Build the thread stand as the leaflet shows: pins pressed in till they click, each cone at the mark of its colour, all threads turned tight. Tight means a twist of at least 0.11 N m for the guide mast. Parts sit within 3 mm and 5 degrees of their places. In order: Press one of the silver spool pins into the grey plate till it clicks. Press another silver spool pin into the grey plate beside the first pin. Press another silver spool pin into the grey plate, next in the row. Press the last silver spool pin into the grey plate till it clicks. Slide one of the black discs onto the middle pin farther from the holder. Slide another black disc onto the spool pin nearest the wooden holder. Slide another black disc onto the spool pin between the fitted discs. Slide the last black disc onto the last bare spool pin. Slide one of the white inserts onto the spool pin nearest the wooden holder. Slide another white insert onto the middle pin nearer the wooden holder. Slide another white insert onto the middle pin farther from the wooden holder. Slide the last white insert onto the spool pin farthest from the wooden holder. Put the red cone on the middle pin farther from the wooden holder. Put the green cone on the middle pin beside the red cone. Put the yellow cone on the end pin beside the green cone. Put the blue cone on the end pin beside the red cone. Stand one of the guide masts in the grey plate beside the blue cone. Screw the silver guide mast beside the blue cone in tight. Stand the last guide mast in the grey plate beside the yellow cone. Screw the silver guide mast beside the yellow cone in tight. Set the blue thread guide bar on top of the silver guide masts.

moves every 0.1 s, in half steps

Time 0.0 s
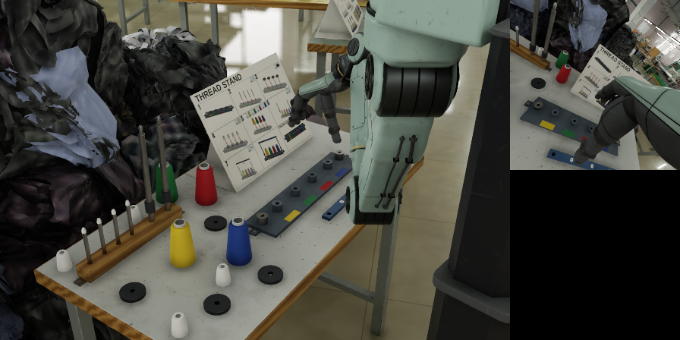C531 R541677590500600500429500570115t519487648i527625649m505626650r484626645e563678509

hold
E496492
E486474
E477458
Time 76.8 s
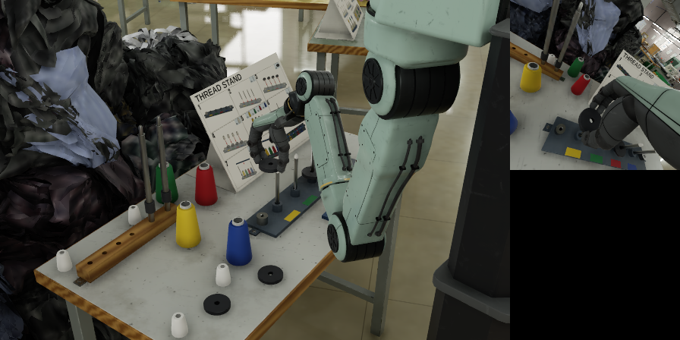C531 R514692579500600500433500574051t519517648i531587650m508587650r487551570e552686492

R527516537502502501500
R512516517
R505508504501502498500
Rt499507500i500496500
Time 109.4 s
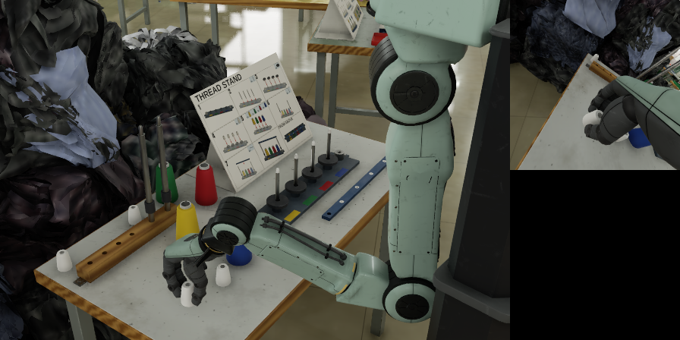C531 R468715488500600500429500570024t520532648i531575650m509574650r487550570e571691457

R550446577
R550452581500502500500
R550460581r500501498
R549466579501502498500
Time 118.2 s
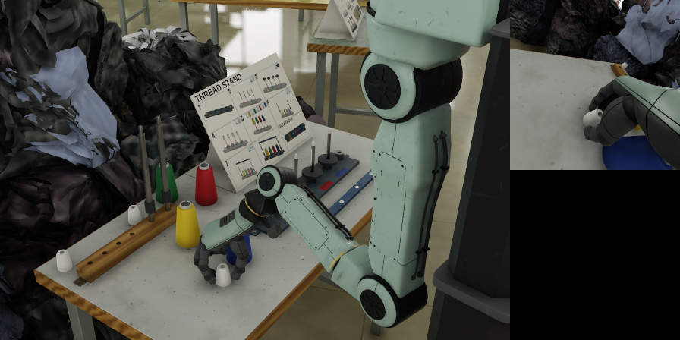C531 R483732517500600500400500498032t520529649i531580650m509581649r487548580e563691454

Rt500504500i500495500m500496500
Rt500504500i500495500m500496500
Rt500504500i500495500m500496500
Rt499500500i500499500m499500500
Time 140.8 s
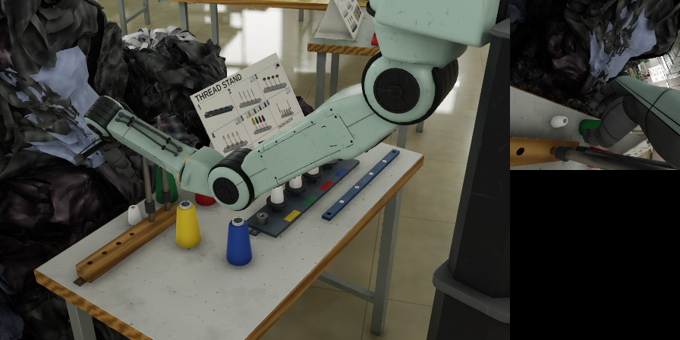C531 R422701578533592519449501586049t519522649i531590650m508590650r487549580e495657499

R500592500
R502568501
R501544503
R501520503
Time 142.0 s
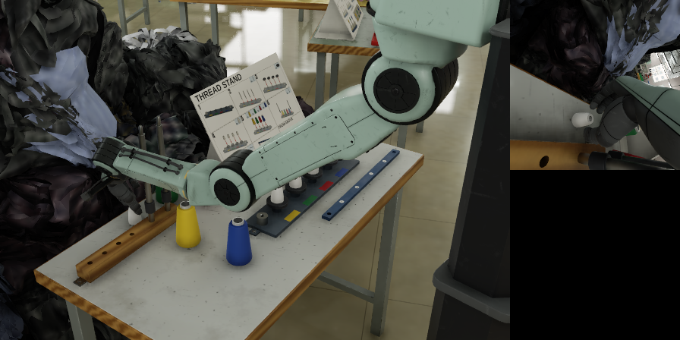C531 R422724579533593519449501586043t519525648i531587650m508588650r487548579e495658499

R500530500t500503500i500498500m500498500r500500499
R500520500t500500501i500499500m500499500r500501500
Rt500501500
Rt500504500i500497500m500497500r500500499
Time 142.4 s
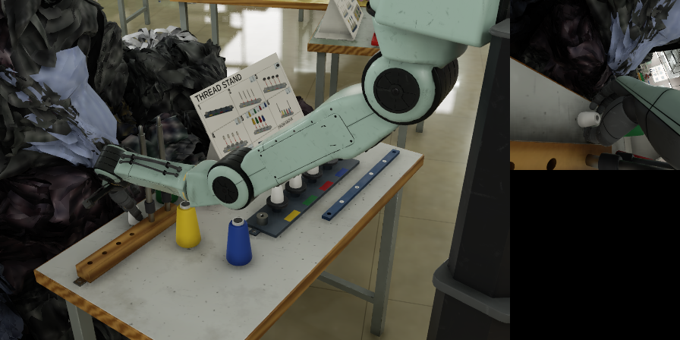C531 R422728579533593519449500586041t519526649i531586650m508587650r487549579e494657499

Rt500501500i500501500m500499500r500500501
Ri500501500
Rt500501500i500498500m500499500
Rt500505500i500495500m500495500
Ri500495500
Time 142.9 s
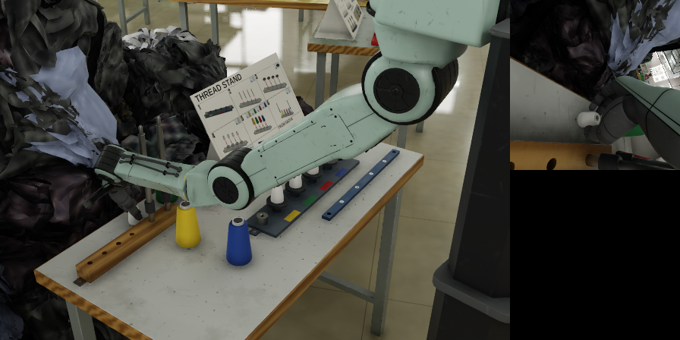C531 R422728579532593519449500586033t520531649i531582650m508582650r487549580e495657499

Rt500505500i500495500m500495500
Rt500504500i500495500m500495500
Rt500504500i500495500m500495500
Rt500504500i500495500m500495500
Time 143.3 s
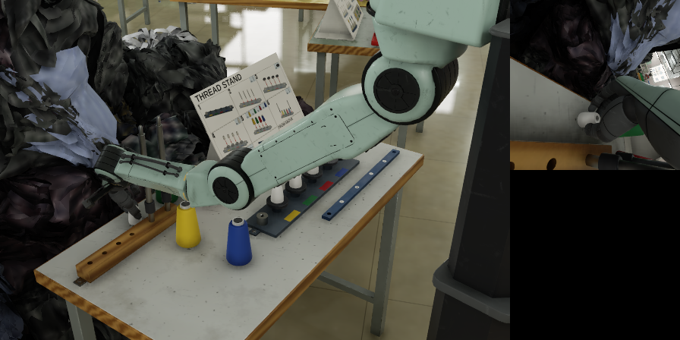C531 R422728579532593519449500586023t519534649i531577650m508576650r487549580e495657499

Rt500499500i500500499m500495500
Ri500501500m500495500
Rt500505499i499497500m500500499r500500499
Rt501511498i499494500m500499499r500500497
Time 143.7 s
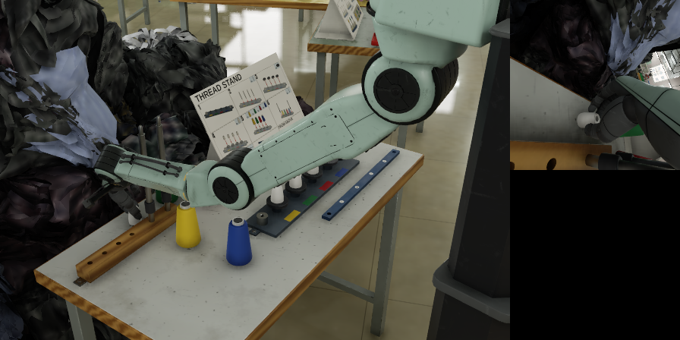C531 R422728579532593519449500586022t519534649i531576651m508574650r487549579e495657499

Rt501510498i499495499m500500499r500500496
R500498500m500498499
R502486501i499494498m500497499r500500497
R500468500t501508498r500500497
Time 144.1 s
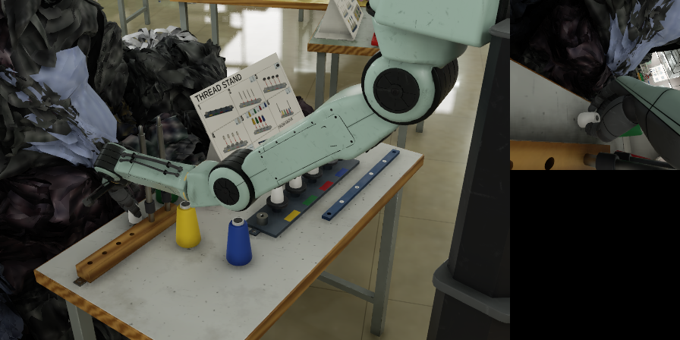C531 R422726579532593519449500586021t519535649i531577651m508574650r487549575e495657499

R500442500r500500497
R500424500r500500497
R500414500500500500500t501509498r500501497
R501410503t502510498i499493498m499497499r500501497
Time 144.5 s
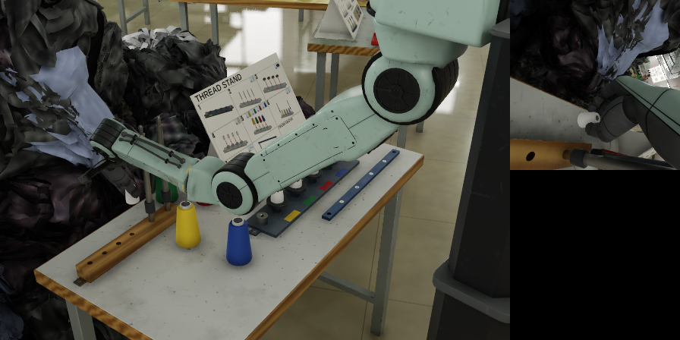C531 R422709579532593520448500586021t519535649i531576650m508574650r487549571e496659498

R501404507t502511497m499496498r500501497
R507398514r500501497
R514398527
R519402540m500497499r500502499
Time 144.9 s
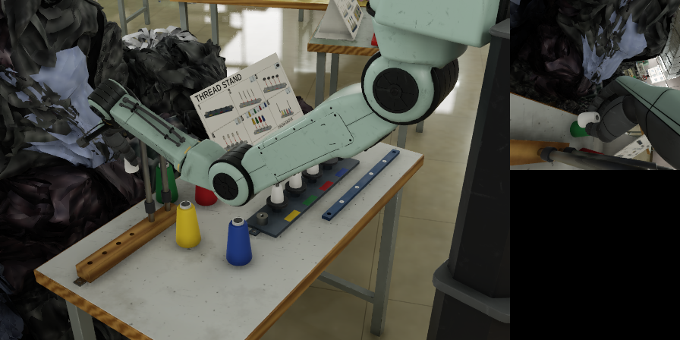C531 R424690582532593520448499586020t519536649i531576650m508573649r487551568e495656501

R528410553
R535418561
R543430569
R550440572500502500500
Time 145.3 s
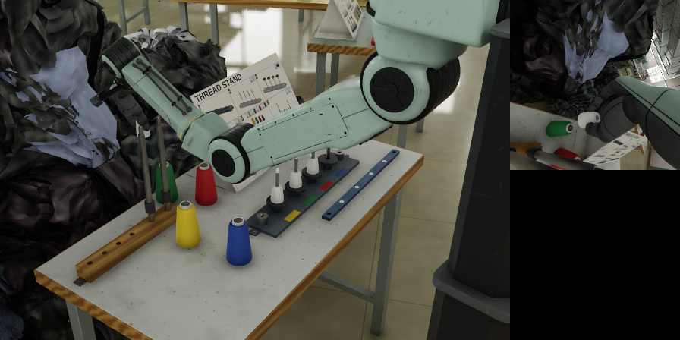C531 R433671597532593519449500586020t519536648i531577650m508573649r487552568e495649510

R558450574
R564456575
R569466575
R574472573
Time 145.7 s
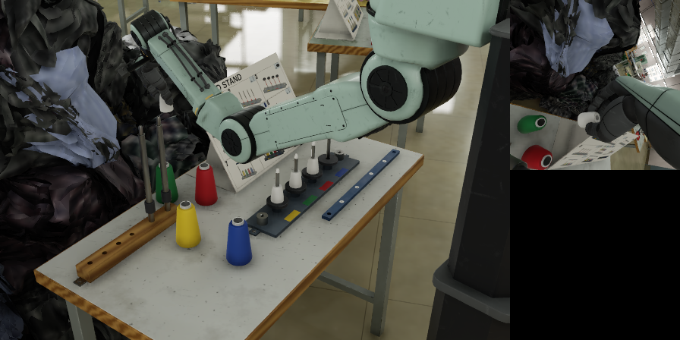C531 R447662613532593519449500586020t519536648i531577650m508573649r487552568e500644521

R578482568
R584486566
R585492563
R590498558500502500500
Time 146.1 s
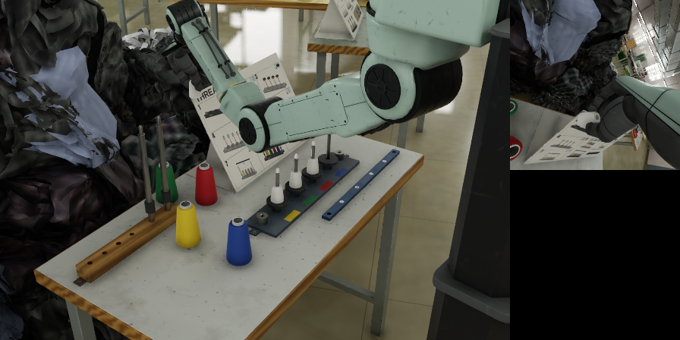C531 R466659627532593519449500586020t519536648i531577650m508573649r487552568e509643529

R592504553
R595508547
R598512542
R600516536
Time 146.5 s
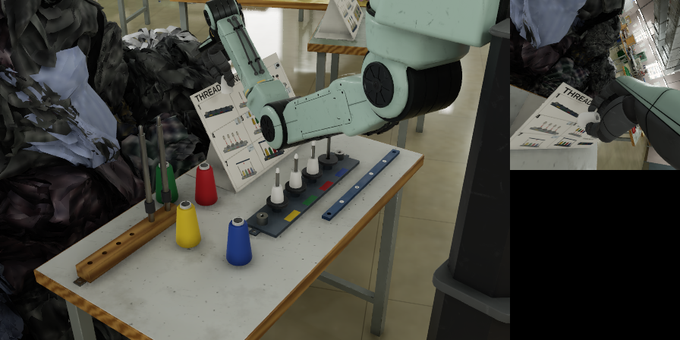C531 R487661638532593518450501586020t519536648i531577650m508573649r487552568e520645534

R601520530
R601522525501502498500
R602526519
R600528514
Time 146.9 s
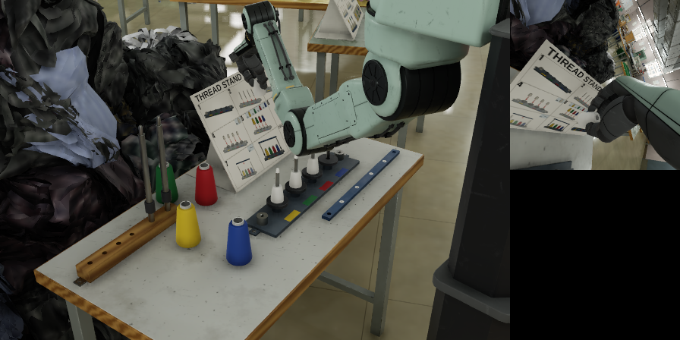C531 R510667643533593518450500587020t519536648i531577650m508573649r487552568e532650536

R600532508
R602534504t501510498i499492498
R600536499
R599540496
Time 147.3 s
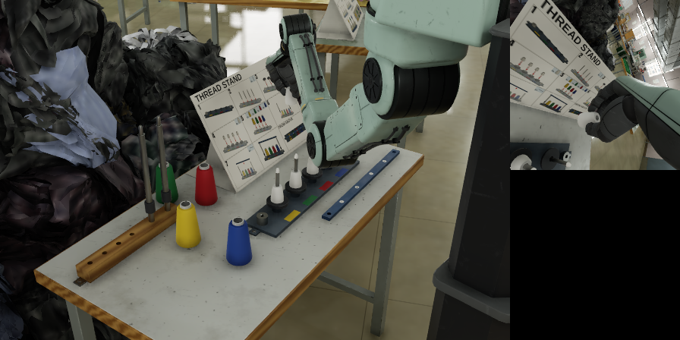C531 R532674643533593519450500587020t519536649i531576650m508573649r487552568e544657534

R597542491
R595544485500502500500
R586548483
R573548481
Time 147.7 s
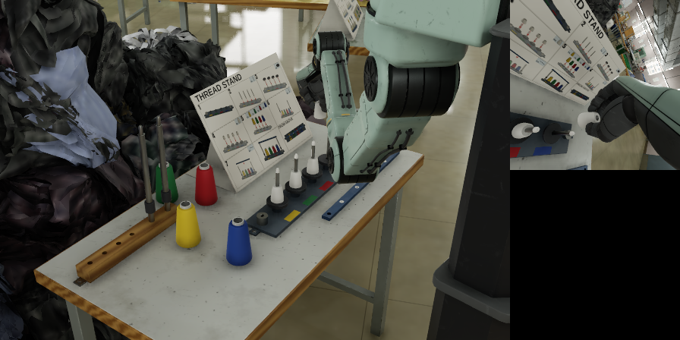C531 R552685640533593518451500587020t519536649i531576650m508573649r487552568e555664528

R551540486
R528530491
R511516496
hold
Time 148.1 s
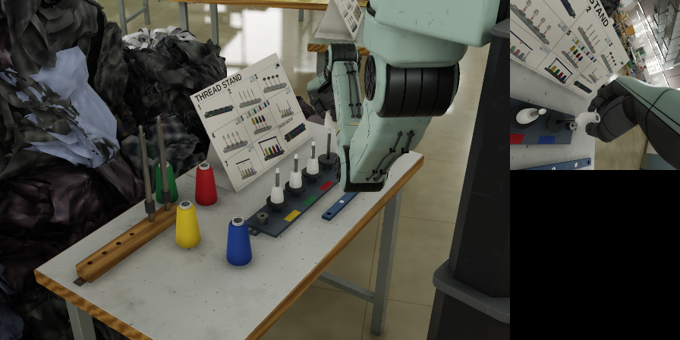C531 R557690639533593518451500587020t519536649i531576650m508573649r487552568e559668524

R500500500
hold
R500502500t502511497i499492497m500498499
R499508497501500503500
R499518497499500506500
R501526498
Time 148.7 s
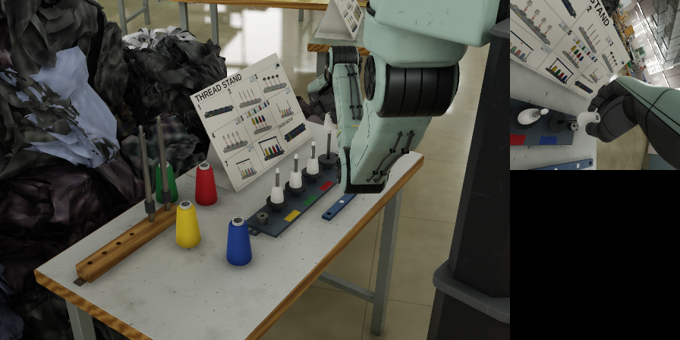C531 R557692638531593518451499587020t519536649i531576650m508574649r487552568e559668524

R500534500
R498548499
R498564499
R500572500502500501500
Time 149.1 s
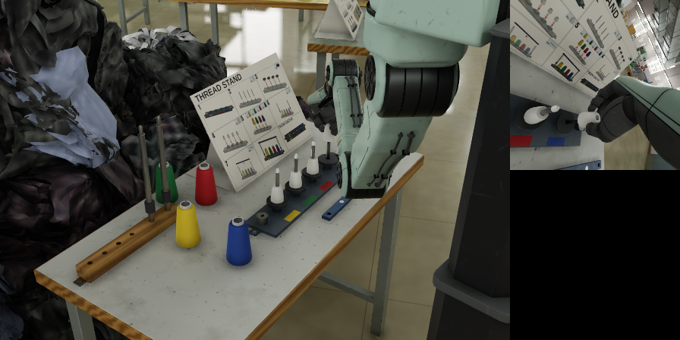C531 R557703638530594518451499587020t518536649i531576650m508574649r487552568e559670521

R500570500
R501554498t503510498i498491498
R499536497
R498522499
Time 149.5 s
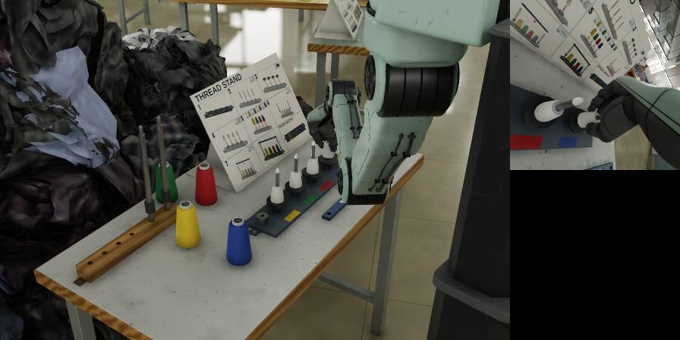C531 R557715638530594518451499587020t519536649i531576650m508574649r487552568e559672519

R500514500
R500508500
hold
hold
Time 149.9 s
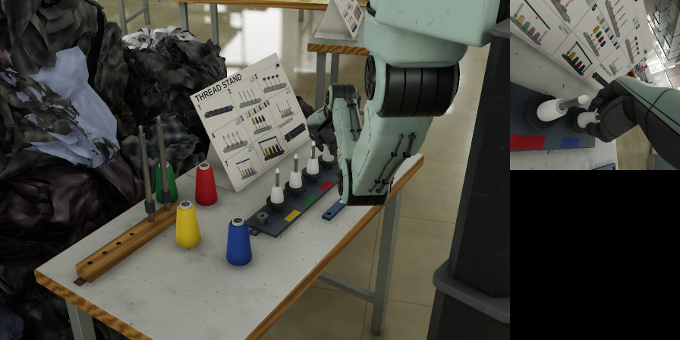C531 R557717638530594518451499587020t519536649i531576650m508573649r487552568e559672518

R498498499t502508498i499494498m500499500
Rt501503499i500498499
R500496500t500499500i500501500m500501500
R500490500
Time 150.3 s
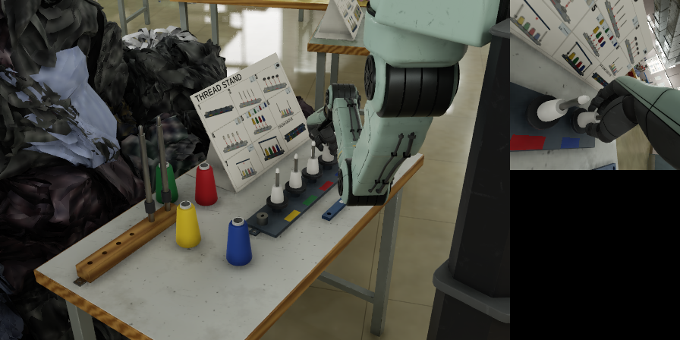C531 R557717638530594518451499587022t519535649i531577650m508574649r487552568e559672518

R500476500t500499500i500501500m500501500
R498462499t500499500m500501500
R495440497t500497500i500503500m500503500
R487424494497500501500t500494500i500506500m500507500r500498503
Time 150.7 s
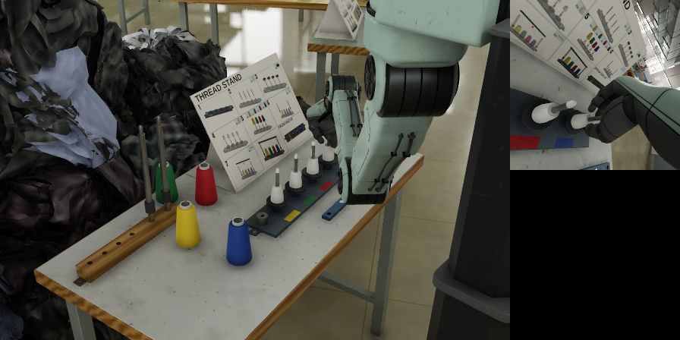C531 R557711638530594518451498587024t519534649i531578650m508575649r487552568e559672519

R466424484496500505500t501492500i500509500m500510500r500497507
R440434472495500506500t501490500i500510500m500512501r500497508
R420452464494498508500t501490500i500510500m500512501r500499507
R406468460494498508500t500490500i500510500m500511500r500499505
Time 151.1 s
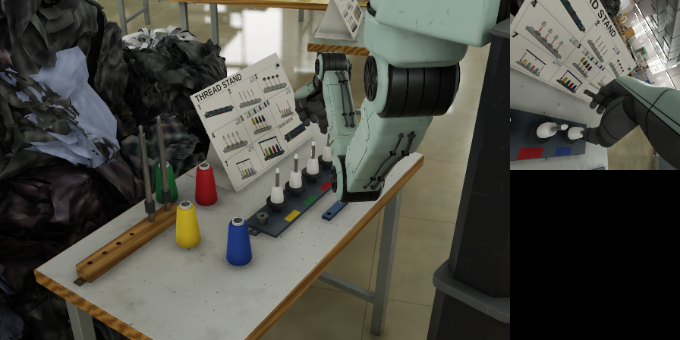C531 R545694632525595516450498587049t519522649i531591650m508590650r487549576e555671520

R401480456493500510500
R401488456492500512500r500500502
R401496457490498511500
R398502458490498511500
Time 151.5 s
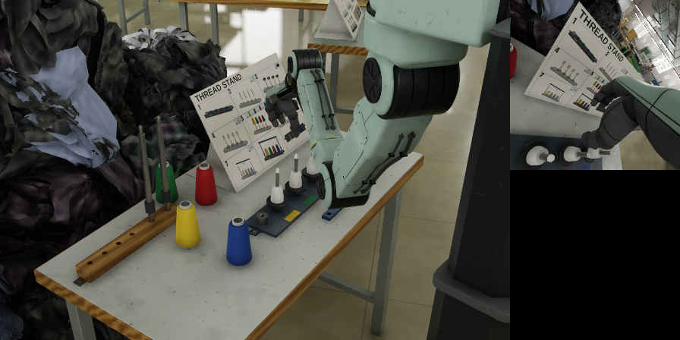C531 R523691623518598511450499587062t519516649i531597650m508597650r487549579e547672517

R400504459492500512500
R401508457492500512500
R402510460492498512500
R401512462492498512500
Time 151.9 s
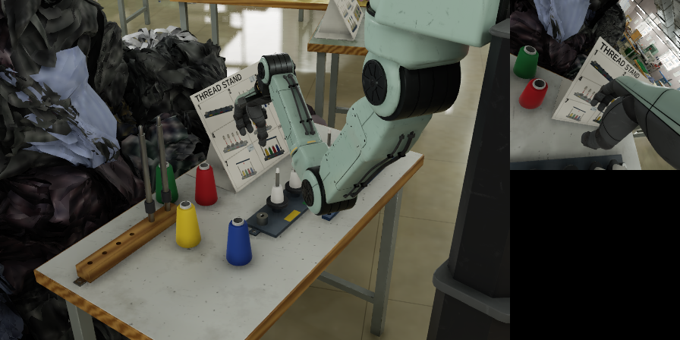C531 R500693613510599506449500586062t519515649i531597650m508597650r487549580e540673514

R401516462495498511500
R403520463495498511500
R409524464494500508500
R416526467497500507500
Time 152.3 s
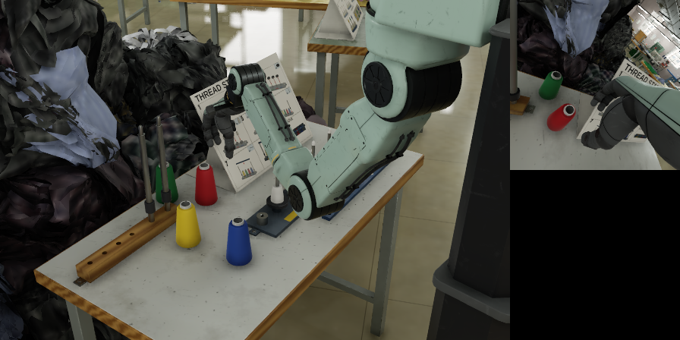C531 R478697605503600501449501586062t519515649i531597650m508597650r487549580e533673510

R440524478497500505500
R464522487498500504500
R485510495
hold
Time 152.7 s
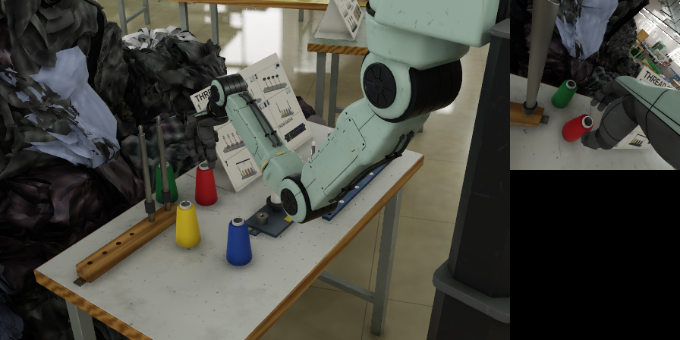C531 R469702601501600500449500586062t519515649i531597650m508597650r487549580e530673508

hold
R500500500
R500502500
R500512500
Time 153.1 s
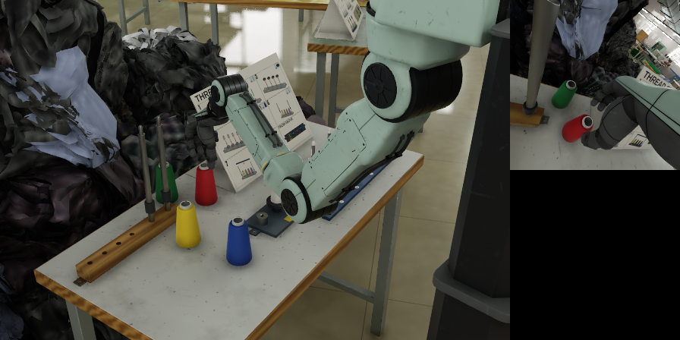C531 R469702601500600500449500586062t519515649i531597650m508597650r487549580e530673508

R500524500
R500536500
R500546500
R501544498
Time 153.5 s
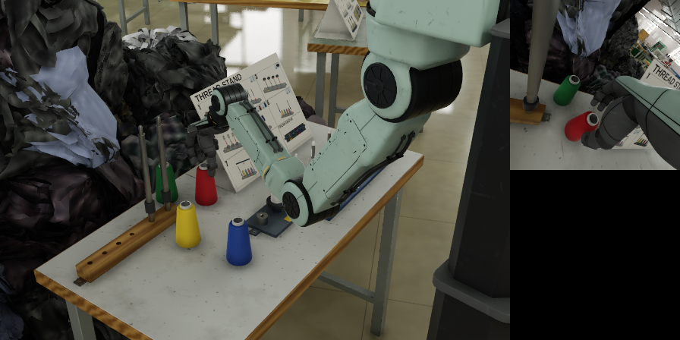C531 R469709601500600500449500586062t519515649i531597650m508597650r487549580e531675507

R500534500
R500524500
R501516498
R500508500
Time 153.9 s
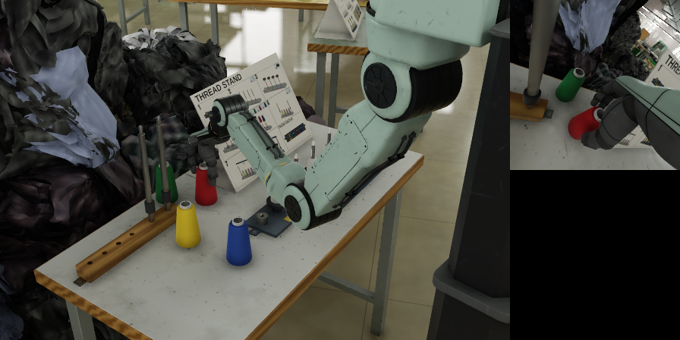C531 R469715601500600500449500586062t519515649i531597650m508597650r487549580e531676506

hold
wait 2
Rt500505500i500496500m500497500
Rt500506500i500495500m500495500
Rt500506500i500495500
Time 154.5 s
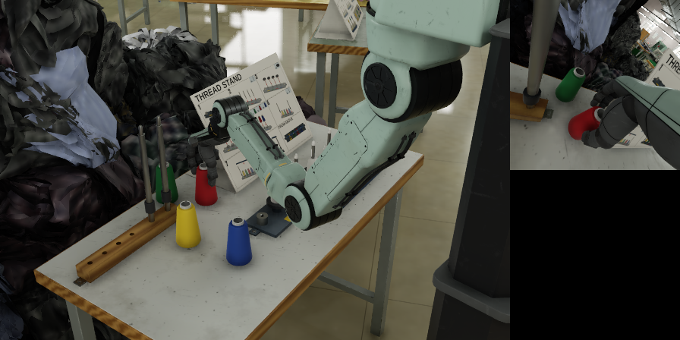C531 R469716601500600500449500586056t519519649i531594650m508594650r487549580e531676506

Rt500504500i500494500m500495500
Rt500504500i500493500m500495500
Rt500504500i500493500m500495500
Rt500499500i500493500m500495500
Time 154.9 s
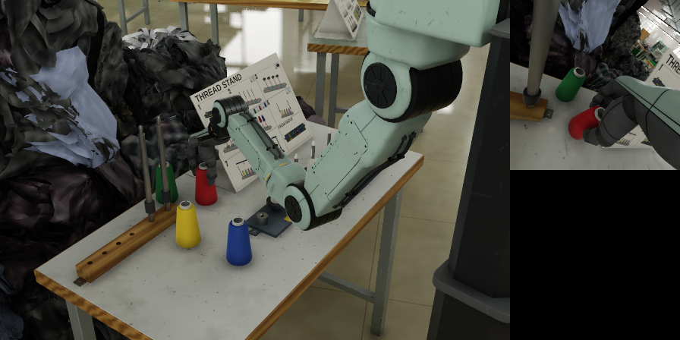C531 R469716601500600500449500586046t519523649i531587650m508588650r487549580e531676506

Ri500493499m500495500
Ri499499499m501495500
Rm501495500
Rt500503500i499499500m500501500
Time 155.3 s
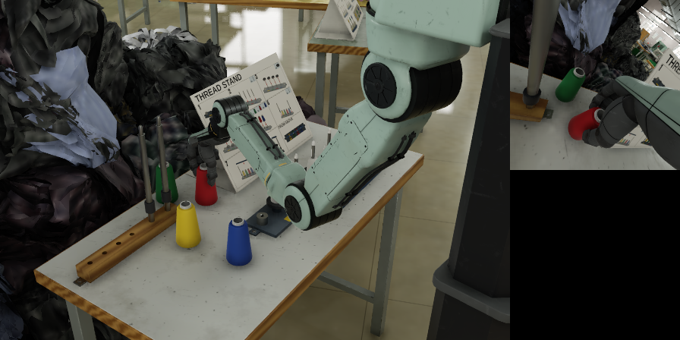C531 R469716602500600500449500586044t519520649i531583650m508583650r487549580e531676506

Rt501509499i500495500m500498499r500500499
Rt501515498i500492499m499495498r500500496
Rt501515497m500493498
R500492500t501511498m500495498r500500496
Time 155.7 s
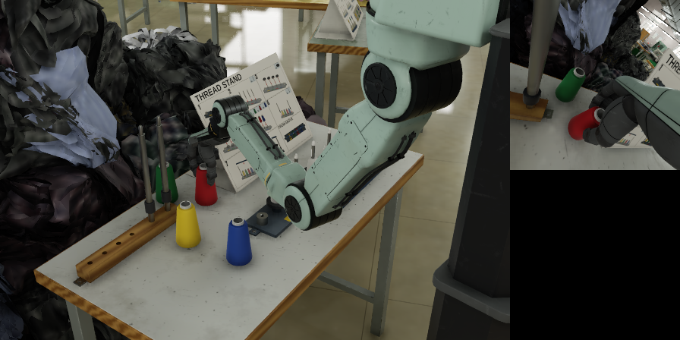C531 R469716601500600500449500586041t519523649i531582650m508583650r487549576e531676506

R500478500r500500497
R510458502r500500497
R528440507r500501497
R549432512t501513498m499494498r500501497
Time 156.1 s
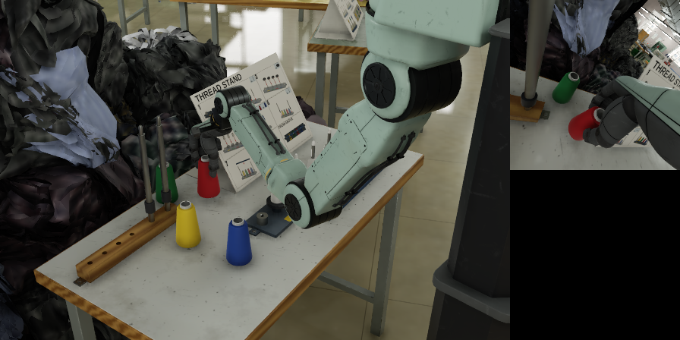C531 R471707602500600500449500586041t519523649i531582650m508583649r487549572e532675507

R567432518t501514498i498492498r500501497
R578436522t501516497m500493498r500501497
R584442524m500493498r500501497
R586446523r500501498
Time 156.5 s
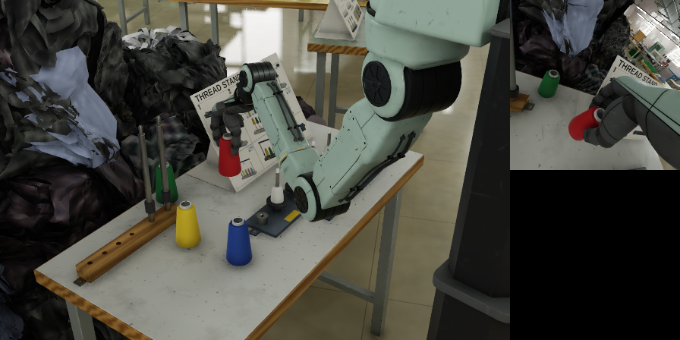C531 R488694606500600501449499586040t519523649i530582650m508582649r487551568e537674511

R589450522498502499500i499491498r500501499
R591454523
R592458526
R594460527
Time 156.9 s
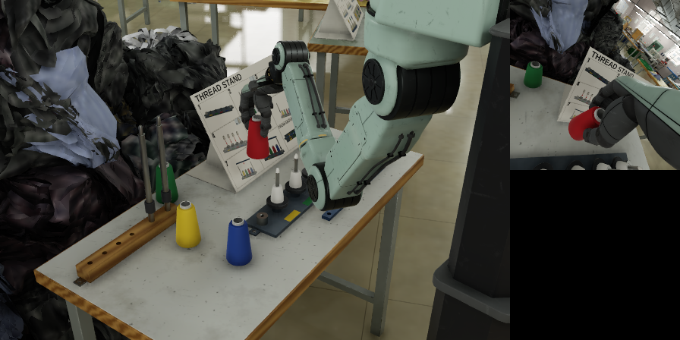C531 R507684611500600500450500586040t519523649i531582650m508582649r487551567e545672517

R594464525
R594468525500502500500
R595474523
R593482524
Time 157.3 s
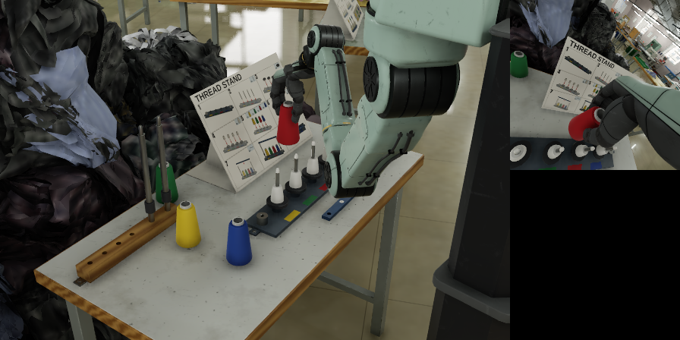C531 R528677617500600500450500587040t519523649i531582650m508582649r487551567e554669523

R586490523499502497500
R567502516
R541512511
R520512505
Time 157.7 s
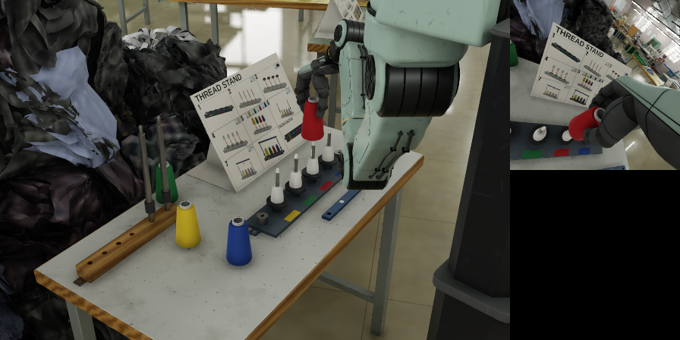C531 R543676620500600500451501587040t519523649i531582650m508582649r487551567e561667525

R506506501
hold
hold
R498508499499500502500
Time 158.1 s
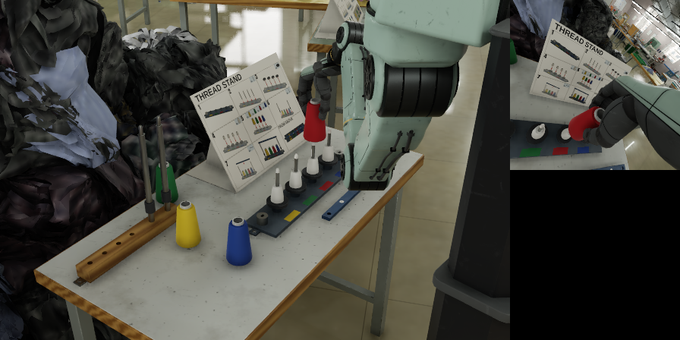C531 R544678621501600500451501587040t519523649i531582650m508582649r487551567e561667525

R497518501
R499526502499500502500
R500532500
R501550498
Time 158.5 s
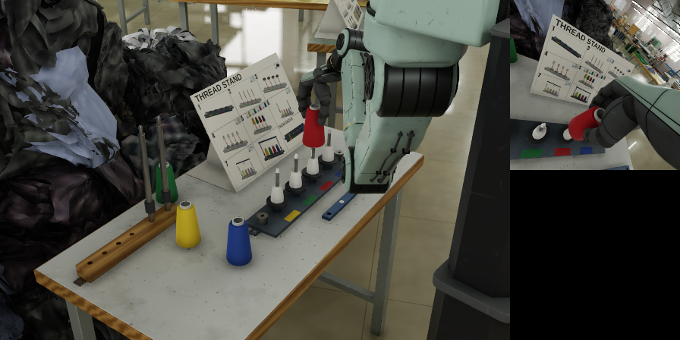C531 R544683621499600499451501587040t519523649i531582650m508582649r487551567e562668523

R499564497
R498570499
R500568500
R500552500
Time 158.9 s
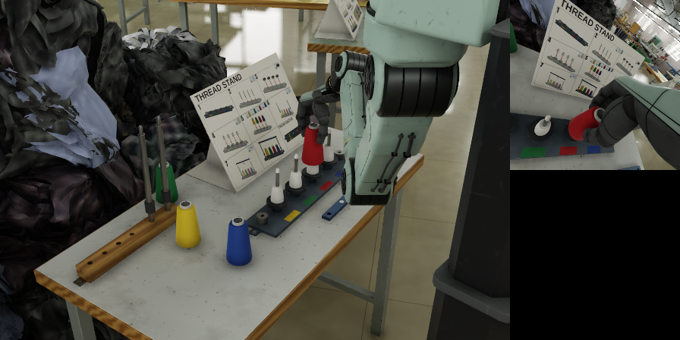C531 R544698621499600499451501587040t519523649i531582650m508582649r487551567e561672518

R501536498
R500522500
R500512500
R500506500t502515498
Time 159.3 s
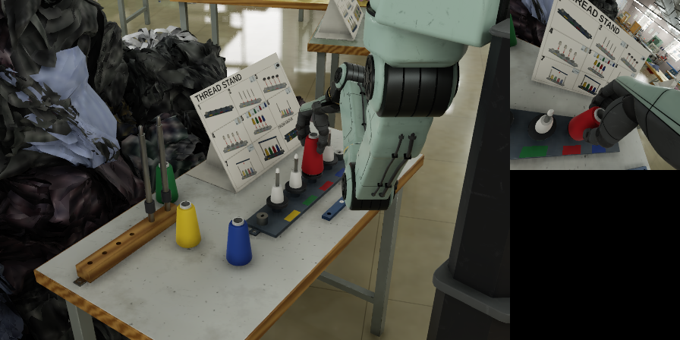C531 R544704621499600499451501587040t519523649i531582650m508582649r487551567e561674516

hold
hold
hold
R499500497t501508499i500495499m500497499
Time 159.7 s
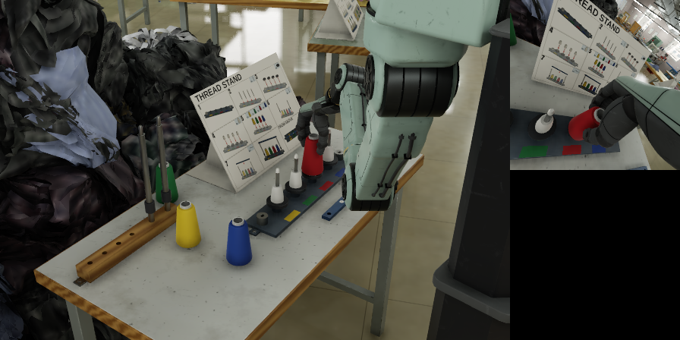C531 R544705621499600499451500587040t519523649i531582650m508582649r487551567e561674516

Rt499500500i500499500m500500501
R500500500t500499500i500501500m500501500
R500498500
R500494500t501500500i500501500m500501500
